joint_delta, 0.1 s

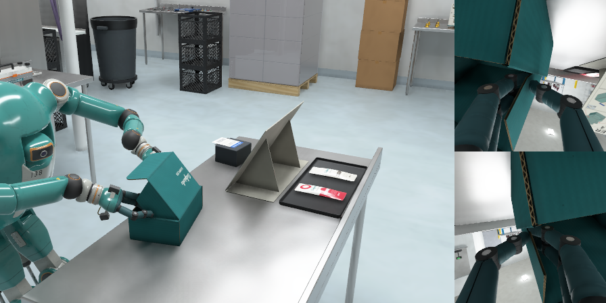R joints 73 70 -71 123 0 -52 8, 592 -159 102, 89 27 -37, -24 96 13, 0, tips 0 -9 144, 12 6 146, -12 7 147. L joints 60 53 -50 117 9 -51 -19, 600 74 106, 84 -40 -37, 37 92 -15, 0, tips 0 5 144, 12 -9 147, -12 -9 147. Torso joints 437. Base. Camera 1084 -1325 797, -20 91 -37, 98 22 1

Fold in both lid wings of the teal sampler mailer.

R500500499497503502499500t500499500i500501500m500501500 L503500498493505500497500t500488495i500514493m500517492 B500500500
